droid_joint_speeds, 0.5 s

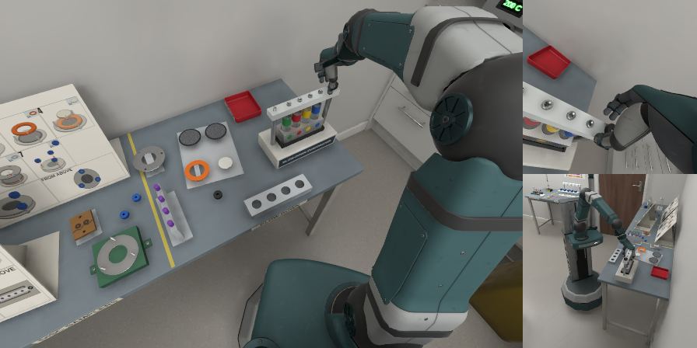R joints -14 17 97 29 -13, 631 150 1006, 6 -12 -99, 91 41 0, 37, tips 16 20 124, 24 72 125, 6 73 125. Torso joints 525. Base. Camera 8 192 1462, 51 13 -85, 25 -97 0

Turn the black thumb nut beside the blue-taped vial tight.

[0.14, 0.04, -0.05, 0.01, -0.01, 0.64, -0.003, -0.003, 0.001, 0.000, 0.000, 0.000, 0.000, -0.006, -0.001, 0.000, 0.000, 0.000, 0.002]
